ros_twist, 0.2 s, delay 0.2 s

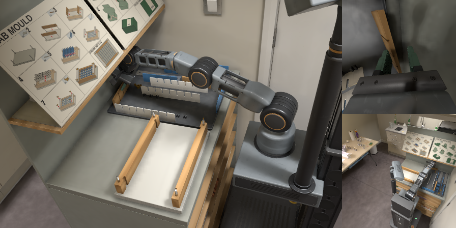R 790 -71 85, 52 7 -85, 84 11 53, 40. Base. Camera 18 934 968, 34 -66 -67, -92 -37 -10

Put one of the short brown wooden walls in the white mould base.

twist: {linear: {x: 0.000, y: -0.001, z: -0.068}, angular: {x: 0.00, y: 0.00, z: 0.00}}
gripper: {position: 0.040}
cmd_vel: {linear: {x: 0.000, y: 0.000}, angular: {z: 0.00}}
